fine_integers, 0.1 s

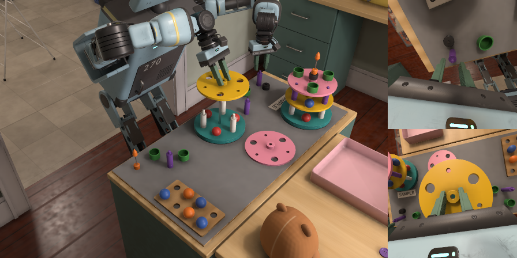R 491 -51 256, 50 2 -86, 4 -100 0, 29. L 395 315 106, 0 0 -100, -50 -86 0, 32. Base. Camera 1229 -957 1022, -53 55 -65, 72 69 -1
49078,-5075,25629,-30246,-649,-8152,2931,39470,31514,10627,-30300,8178,-39,3225,0,0,0

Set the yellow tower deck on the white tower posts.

46577,-2880,24228,-30340,-121,-8177,43,39498,31517,10660,-30302,8178,-52,3225,3,4,0
